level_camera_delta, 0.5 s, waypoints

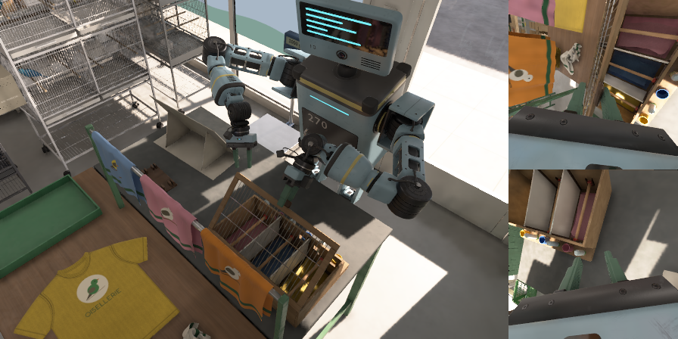R -39 1009 1008, 6 86 -50, -94 22 26, 42. L 99 907 736, -42 78 -47, 54 63 56, 29. Base. Camera 1242, 0 72 70, 100 0 0

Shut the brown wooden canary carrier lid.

R500500500 L527539529492498505499 B500500500
